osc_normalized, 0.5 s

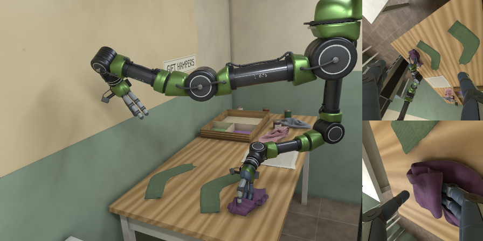R 366 180 820, 3 58 -81, -6 -81 -58, 48, tips 0 -33 146, 12 32 146, -12 32 147. L 717 334 1216, -42 -22 -88, 76 -61 -21, 126, tips 0 75 145, 12 -74 146, -12 -74 146. Base. Camera 38 1169 1500, 49 -82 -29, -87 -48 -8

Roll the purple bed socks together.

[0.003, -0.050, -0.004, -0.571, 0.033, -0.005, 0.24, 0.000, 0.000, 0.000, 0.000, -0.008, -0.004, 0.000, -0.010, -0.004, 0.000, 0.000, 0.000, 0.000, 0.000, 0.000, -1.00, 0.000, 0.000, 0.000, 0.000, 0.000, 0.000, 0.000, 0.000, 0.000, 0.000, 0.000, 0.000]
